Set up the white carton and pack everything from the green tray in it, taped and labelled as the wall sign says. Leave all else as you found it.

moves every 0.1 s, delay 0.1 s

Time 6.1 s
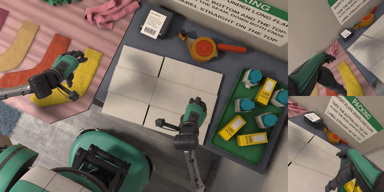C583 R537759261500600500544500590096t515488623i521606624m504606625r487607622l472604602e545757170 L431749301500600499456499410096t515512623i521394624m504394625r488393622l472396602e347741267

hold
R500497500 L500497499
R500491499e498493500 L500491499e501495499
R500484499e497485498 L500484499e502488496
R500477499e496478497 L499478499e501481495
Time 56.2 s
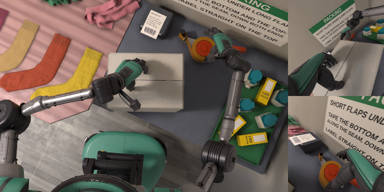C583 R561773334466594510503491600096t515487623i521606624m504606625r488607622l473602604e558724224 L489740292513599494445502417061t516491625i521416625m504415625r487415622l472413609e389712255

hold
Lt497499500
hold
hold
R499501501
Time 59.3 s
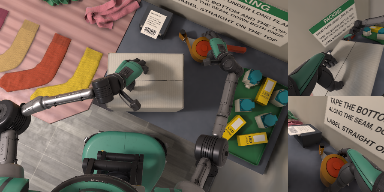C583 R561789335466593511504490599096t515486620i521612620m504613621r488616616l472613596e551724230 L489740292513599494445502417060t514490624i521416625m505416625r487415622l472413609e389712255

R500511500t500492497 Lt498497500m499502500
R500504501i500502499 Lt499498501
hold
Lm499501500
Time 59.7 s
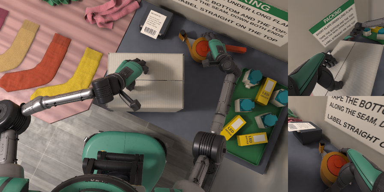C583 R561792335466594511504490599096t515478618i521617618m504616620r488616616l472613596e550723232 L489740292513599494444502417059t513490625i521416625m504416625r487415622l472413609e389712255

Rt500503502i500495503m500496502r500497502l500497502 Lt500498500
Rt500505503i500492504m500494503r500495503l500495504
Ri500497501r500495503 Lt501499500m500501500
Rt500498499m500495503r500495503l500495503
Rm500496503r500496503l500494504
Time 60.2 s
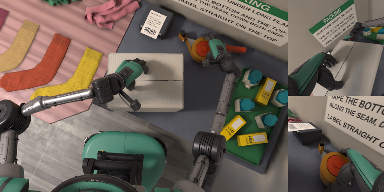C583 R561791335467594511504490599096t515480619i521614619m504610623r488611619l472609599e550723232 L489740292513599494444502417059t513490625i521416625m504416625r487415622l472413609e389712255

Ri500499500m500496502r500495502l500495503 Lt501499500
Ri499500500m500495501r500494501
Ri500501500m500494500r500494500l501498501 Lt502499500
Rt500504501m500499500r500500501l500501500 Lm499500501
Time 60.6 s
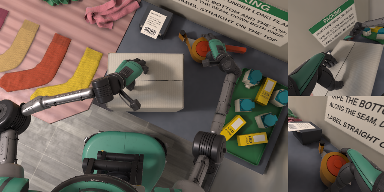C583 R561792335467594511504490599096t515478618i521615619m504606625r488605621l472603603e550723232 L489740292513599494444502417059t514490625i521416625m504416625r487415622l472413609e389712255

Rt500515505i500494502m500497501r500502500
Rt500526507i500488504m500494502 Lt502500500
Rt500529505i499485504m500489501
Rt500523504m500487501
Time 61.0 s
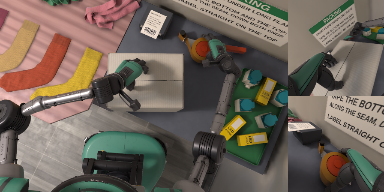C583 R561791335467594511504490599096t515488622i521612620m504607626r488606622l472603603e550723232 L489740292513599494444502417059t514490624i521416625m504416625r487415622l472413609e389712255

Rt500520503i499484505m500484501r500499500l500501500 Lt503500500
hold
Lt503500500
Ri500483505m500483501 Lm499499500
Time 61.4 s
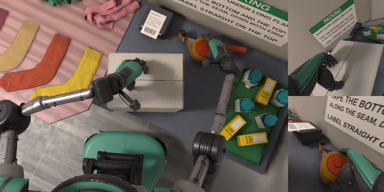C583 R561791335467594511504490599096t516492622i521613619m504607625r488605621l472603603e550723232 L489740292513599494444502417060t514490624i521416625m504416625r487415622l472413609e389712255

hold
R500500501
R500496501t498518502
R500491501
R500482501
R500476501 Lt503500501
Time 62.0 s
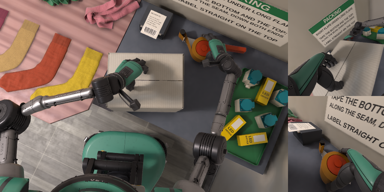C583 R561789335466594511504490599096t516492623i521612619m504607625r488605621l472603603e552724229 L489740292513599494444502417060t515491624i521416625m504416625r487415622l472413609e389712255

R501473500
R500475500t497517502m501482501r500495501
R500484500 Lm500498501
hold
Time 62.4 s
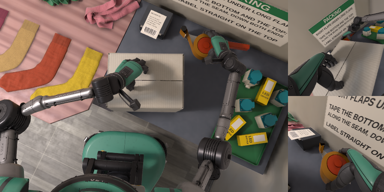C583 R561780334467594511504490599096t515492623i521613619m504608625r487605621l472603603e555725226 L489740292513599494444502417060t515491625i521416625m504416625r487415622l472413609e389712255

Rt497516502i500482506r501497501
hold
hold
hold
R501498500 Lt502499500
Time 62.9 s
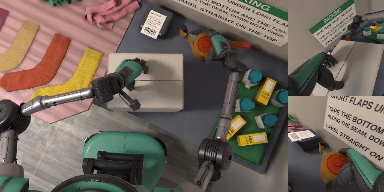C583 R561779335466594511504490599096t515492623i522614619m504609625r487605622l472603603e555725226 L489740292513599494444502417060t515491625i521416625m504416625r487415622l472413609e389712255

Rt497515501i499479506m501480501r501495501
Lm500497501
R501499501
Lt502499500
hold
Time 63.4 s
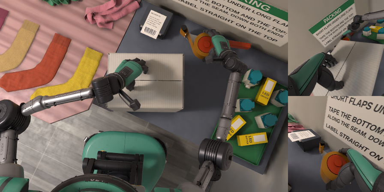C583 R561779334466594511504490599096t515493623i521614619m504609625r487605621l472603603e555725226 L489740292513599494444502417060t515491624i521416625m504416625r487415622l472413609e389712255

R500492497500505499500
R499481491499512499500 Lt501499500
R498475484499517499500i499478506m502479501r501494501
R497474481500518499500e519505466
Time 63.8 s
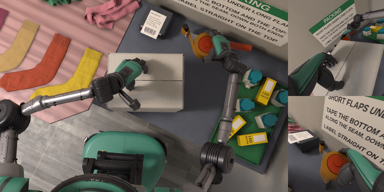C583 R561774332469594513515491598096t515493624i521614619m504609625r487605621l472603603e560728217 L489740292513599494444502417060t515491624i521416625m504416625r487415622l472413609e389712255

R497476480500518499500 Lm500496501
R498478478500518499500
R499481475499519499500
R500483474499519499500
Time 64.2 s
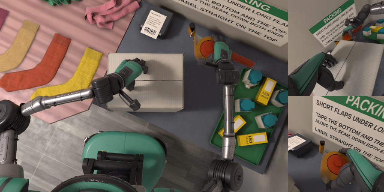C583 R560765323475595521541490591096t515493624i521614619m504609625r487605621l472603603e565730204 L489740292513599494444502417060t515491624i521416625m504416625r487415622l472413609e389712255

R500486472500518499500
R501489470500518499500
R501491468500519500500
R500493467500519500500
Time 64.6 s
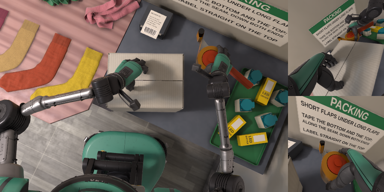C583 R561759310483595528564489576096t515493624i521614619m504609625r487605621l472603603e565733194 L489740292513599494444502417060t515491624i521416625m504416625r487415622l472413609e389712255

R500496465500518499500
R499499464500518499500
R498502463500519500500
R498504462499519500500e491508479
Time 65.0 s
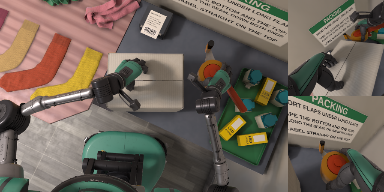C583 R560758295492594533582488555096t515493624i521614619m504609625r487605621l472603603e562737183 L489740292513599494444502417060t515491624i521416625m504416625r487415622l472413609e389712255

R497507462499519500500e491507478
R496509462500519499500t497515501e487507478 Lt500500501
R494512462500518500500e484508477
R492515461500518500500e483508478
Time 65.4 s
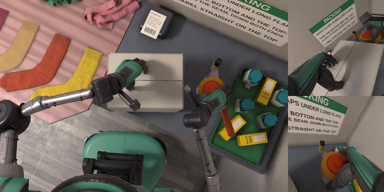C583 R559761279501594535594487530096t515493624i521614619m504609625r487605621l472603603e557739173 L489740292513599494444502417060t515491625i521416625m504415625r487415622l472413609e389712255

R490519461500519500500e481508478
R488521462500519501500e479507479
R486523463500519501500t497516501i498477507m502479502e477506480 Lt501500500
R484526464500519501500e475507481
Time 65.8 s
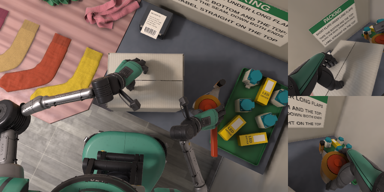C583 R555769263510593536599488503096t515493624i521614619m504609625r487605621l472603603e549742163 L489740292513599494444502417060t515490625i521416625m504415625r487415622l472413609e389712255

R483529467500517501500e475506484 Lt501500499
R483531471500515501500e476505486
R487529480499511501500e482503491
R494525491e490502497 Lm500498501
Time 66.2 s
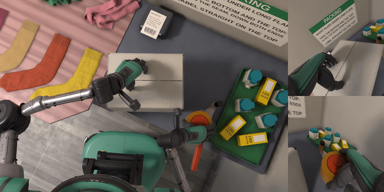C583 R549781250517593533597490479096t515493624i521615619m504609625r487605621l472603603e539744157 L489740292513599494444502417060t515491624i521416625m504415625r487415622l472413609e389712255

R499520499499501500500e496501500
R500517501e498501501
R500513501 Lt500500501
R500510500
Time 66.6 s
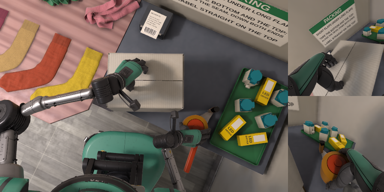C583 R548789249518593533597490477096t515493624i521615619m504609625r487605621l472603603e538744157 L489740292513599494444503417061t515491624i521416625m504415625r487415622l472413609e389712255

R500505500
R500501500
Lm500498500
hold
